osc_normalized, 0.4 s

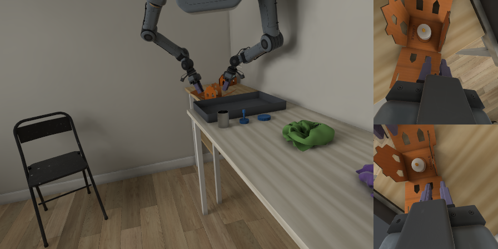R 395 -47 61, 15 38 -91, 93 -36 0, 24. L 370 127 60, -15 -39 -91, -93 36 0, 24. Base. Camera -1348 -54 442, 93 17 -34, 14 -98 -10

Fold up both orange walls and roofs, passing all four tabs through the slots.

[-0.339, -0.291, 0.120, -0.325, 0.127, -0.001, -0.07, 0.341, 0.296, 0.112, 0.334, -0.130, 0.001, -0.07, 0.000, 0.000, 0.000]
